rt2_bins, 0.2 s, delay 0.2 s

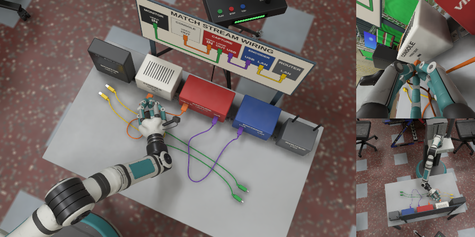R 783 -127 56, 78 58 -23, -44 25 -86, 12, tips 0 -14 147, 13 -4 146, 8 11 146, -7 13 147, -13 -6 146. Base. Camera 398 -438 1403, 27 13 -95, 43 -90 0

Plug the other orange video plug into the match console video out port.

0 129 128 128 129 128 130 241 128 128 128 128 128 128 128 128 128 128 128 128 128 128 128 128 128 128
